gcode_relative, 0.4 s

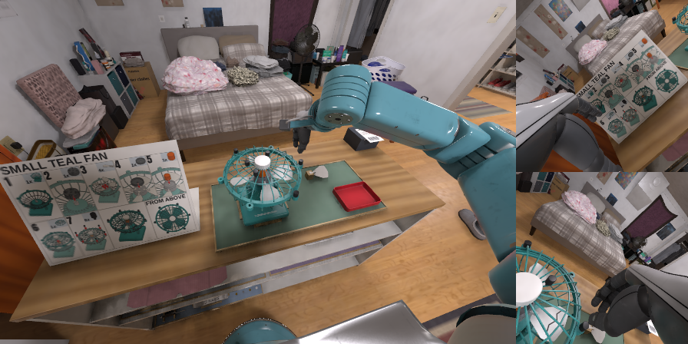R 507 -230 254, 8 -2 -100, 96 -26 9, 8, tips 15 36 124, 24 59 125, 7 59 125. L 300 427 317, 0 0 -100, -100 0 0, 96, tips 15 12 123, 21 -106 124, 4 -106 125. Base. Head -14 46. Camera 160 -20 549, 68 -17 -72, -25 -97 0

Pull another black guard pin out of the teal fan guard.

T1 G91 G1 X-0.9 Y-12.3 Z-34.8 A0.0 B0.0 C2.1 S19.4
T1 M100 (thumb) 0.0 -0.9 0.4
